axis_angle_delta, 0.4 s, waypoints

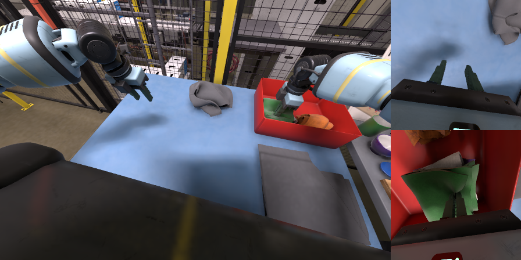R 666 -239 71, 0 1 -100, -100 -1 0, 4. L 511 306 172, 25 -9 -96, 0 -100 10, 45. Base. Head 14 54. Camera 184 18 502, 56 14 -81, 25 -97 0

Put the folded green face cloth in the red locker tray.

right position: -0.1 0.0 1.0; rotation: -0.19 -0.62 0.76 0.1; gripper: 0.1
left position: 0.0 0.0 0.0
base: 0.0 0.0 0.0
